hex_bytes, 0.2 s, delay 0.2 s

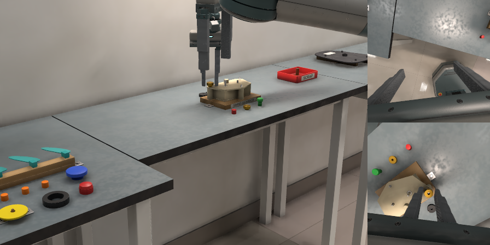R 81 418 1590, 0 100 0, -100 0 5, 30. L 74 262 1216, 0 100 0, 44 0 90, 128. Camera 491, 0 33 94, 100 1 0

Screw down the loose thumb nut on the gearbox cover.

7FD8027FD7FE8002AEC4E800800800800800800000
